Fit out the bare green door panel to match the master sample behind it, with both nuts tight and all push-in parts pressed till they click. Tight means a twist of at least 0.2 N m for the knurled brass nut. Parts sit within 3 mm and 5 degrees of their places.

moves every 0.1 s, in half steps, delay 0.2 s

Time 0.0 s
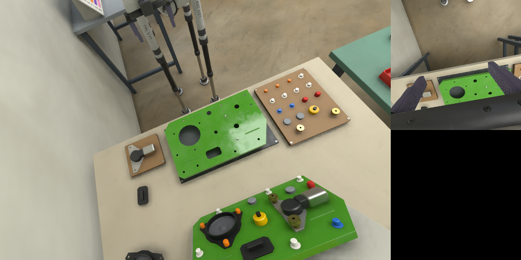C565 R448600387500600500593500537110e520574431

hold
B502498500
B509494500
B518489500
B527484500
B535478500
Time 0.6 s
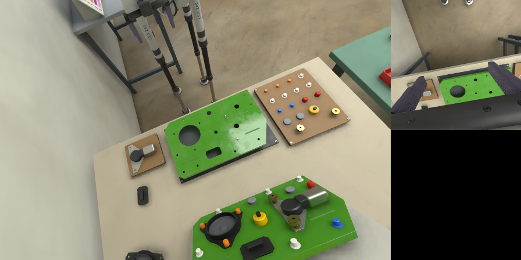C565 R447600385500600499593500537110e520574429

B542474500
B547470500
B551467500
B555465500
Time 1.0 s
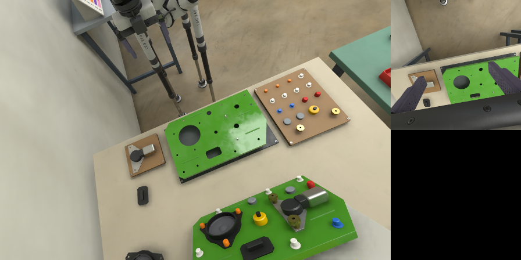C565 R443600363500600500593500537110e515574406

B557464500
B557464500
B556465500
B553467500
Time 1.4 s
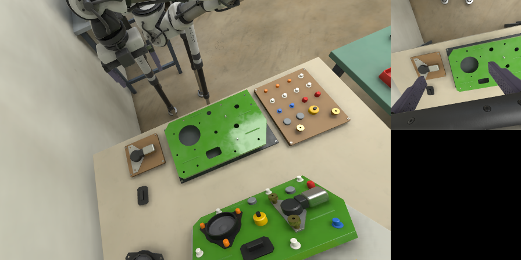C565 R438600337500600500593500537110e511574385

B549469500
B544472500
B537477500
B530481500
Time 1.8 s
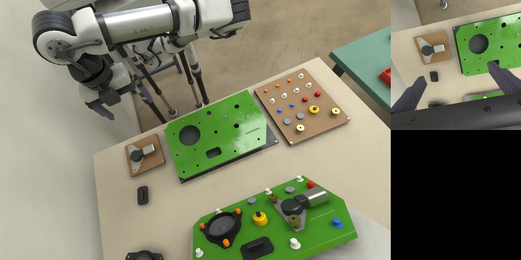C565 R433600308500600500593500537110e505574353

B522486500
B514492500
hold
hold
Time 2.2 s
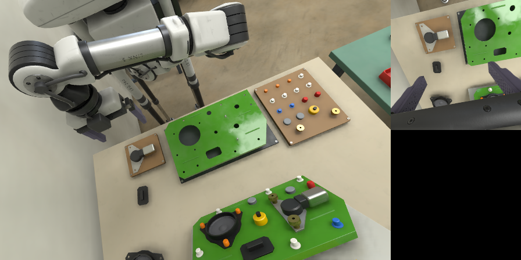C565 R430600297500600500593500537110e503574342

hold
hold
hold
hold
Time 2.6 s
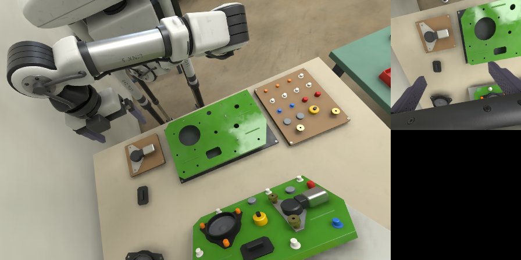C565 R431600297500600500593500537110e503574341

hold
R495506492500484500460
R489516479500470500460
R483536470500464500460e489492486
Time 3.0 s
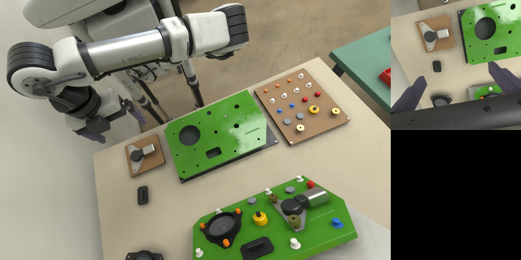C565 R430601296500600500591500541110e503573341

R476556463500464500500e492516462
R475570457500464500460e491524453
R474576455500464500461e493538445
R472578456498464501500e491536449
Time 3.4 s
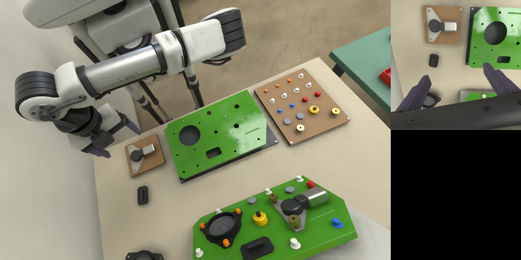C565 R426610290500600500579500562086e501573337

R472580456498466501500e488528455
R475580457498466501500e488544448
R474580455498464501500e489546450
R474582455500464500500e482530457
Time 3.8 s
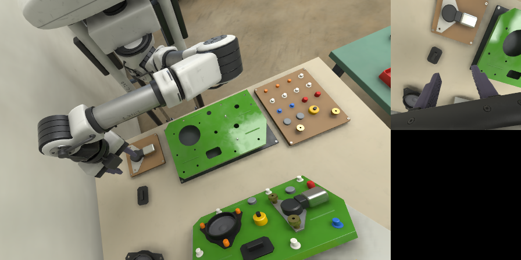C565 R420627280500600500560500580054e498580326

R475582457500464500500e477522460
R476580459498464501500
R477580460498464501500
R478580462498464501500
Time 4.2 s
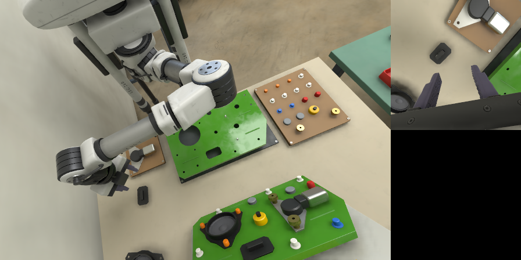C565 R414647269500600501532499595054e493589314

R479576464500464500500
R483564470500464500500
R487552480498466501500
R492536488498470501500
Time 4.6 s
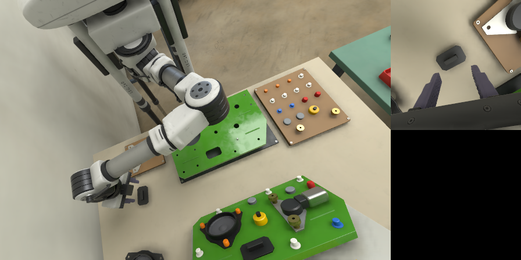C565 R409664262500600501505499600054e487594306

R496522493498478501500
R498510497500488500500
hold
hold
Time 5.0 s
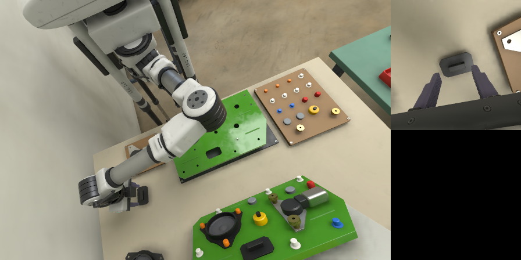C565 R408669260500600500489500599054e486596304

hold
R504528502500494500500
R507554503500490500500
R505548504
R501526502500498500460
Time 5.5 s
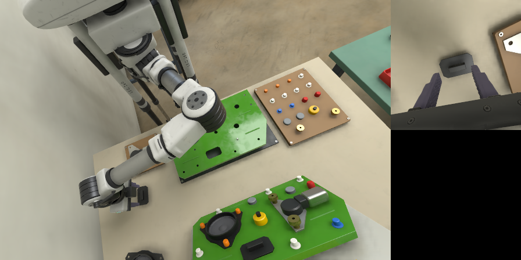C565 R409674261500600501485499599054e486599304

R500510500500498500460
R500504500500500500460
hold
R500500500500500500460
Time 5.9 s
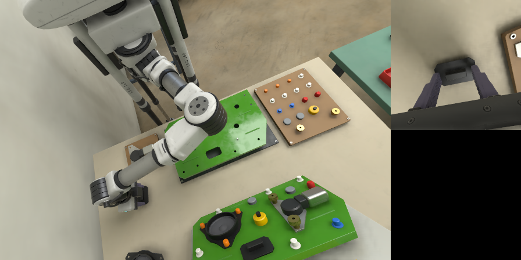C565 R409679261500600501483499599049e486601303

R500500500500500500490
R500500500500500500490
R500500500500500500490
hold
hold
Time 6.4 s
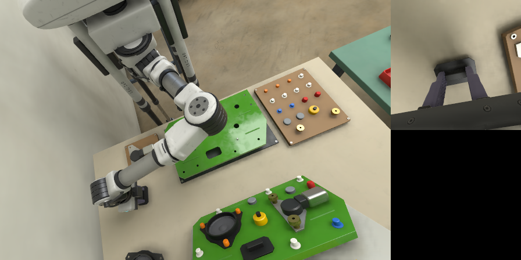C565 R409679261500600501484499599035e486601303

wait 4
R503484501
R504466502500502500500
R517448508500516500500
R532438517500530500500
R552438526500538500500
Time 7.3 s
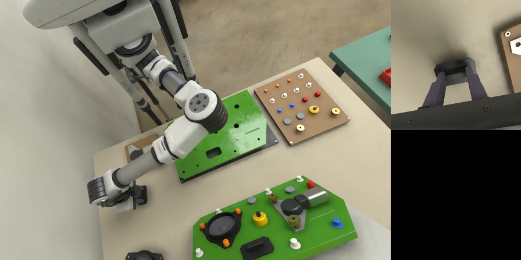C565 R410674261500600500486500599035e487599304

R567446533500538500500
R577458538500538500500
R581468541500538500500
R584474541500538500500
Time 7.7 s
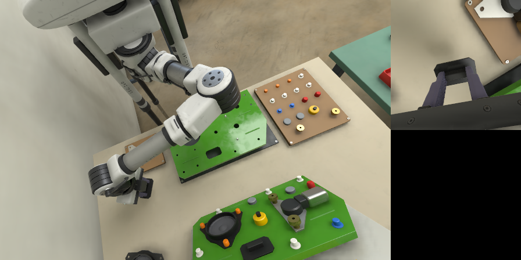C565 R422661267500600500513500599035e496593315

R585478543502538499500
R586484545502538499500
R585488543500538500500
R586492542500538500500
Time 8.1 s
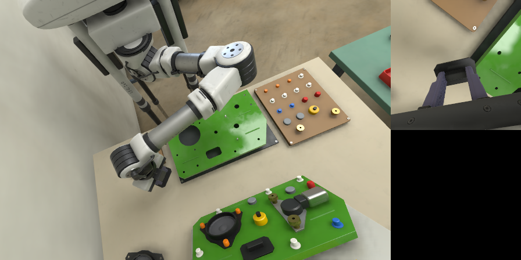C565 R441656276500600500541500591035e508593333

R588496544500538500500
R588498544501538497500
R585500543501538497500
R584506541500538500500
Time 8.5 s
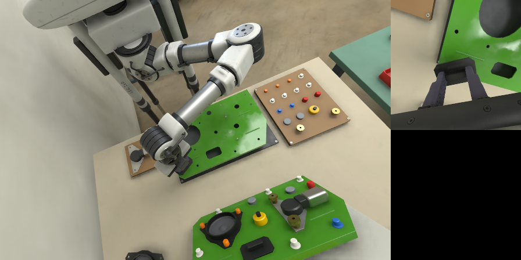C565 R460654286499600500565501576035e517598353

R580510539500538500500
R567512533500538500500
R550514525502538499500
R533516514501532497500
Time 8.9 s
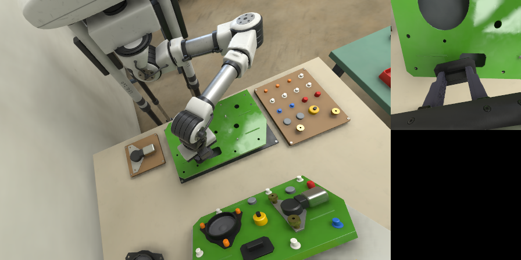C565 R479656295499600500586501551035e520606376

R519514507499524498500
R508508505500514500500
R501502502
hold
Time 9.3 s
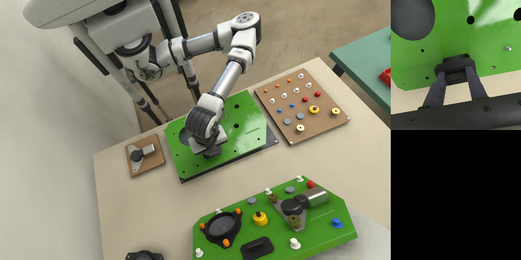C565 R484659297500600500594500534035e520609380

hold
R501516502
R502532503500498500500
R501536502
R501532502
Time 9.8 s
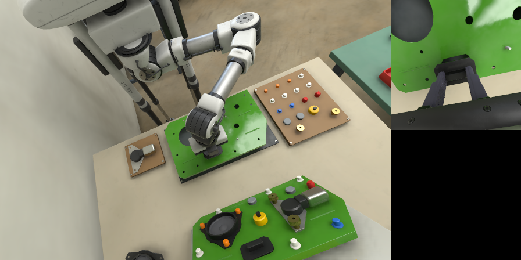C565 R484660298500600500594500534035e520609380

R498526501
R498522501
R500522500
R500524500
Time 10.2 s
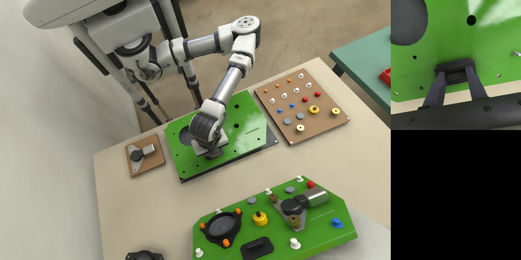C565 R484667298500600500594500535035e521613381

R500524500
hold
hold
R500508500
R500496500
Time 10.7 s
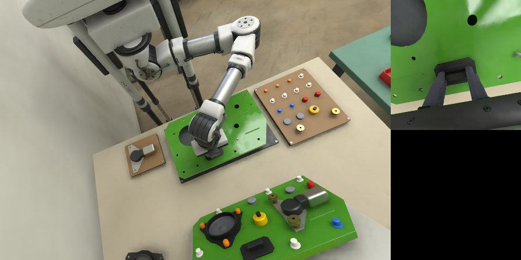C565 R484668298501600500594499535035e521613380

R500494500
hold
hold
R500500500500500500500
hold
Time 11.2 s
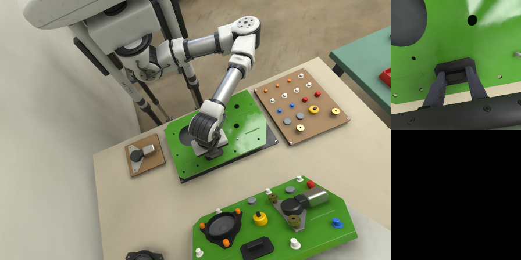C565 R484668298501600500594499535035e521613381

hold
hold
R500500500500500500510
hold
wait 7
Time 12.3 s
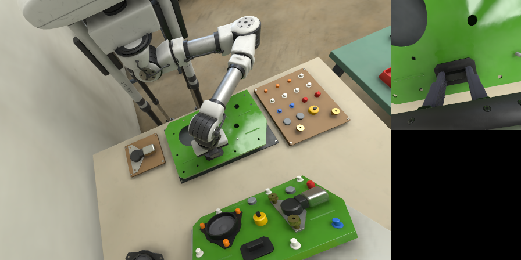C565 R484668298501600500594499535035e521613381

hold
R500492500500500500540
R500472500501500502540
R488460493501498502540
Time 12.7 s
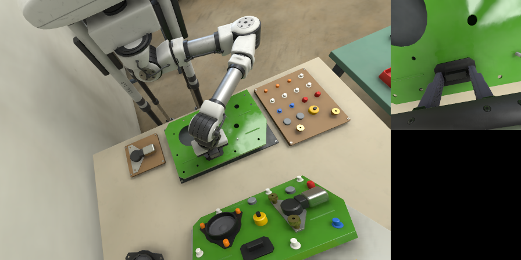C565 R484667298501600500594499535059e521612381

R462460477500492500537
R437468462500486500500
R423478447500484500500
R419486440500484500500
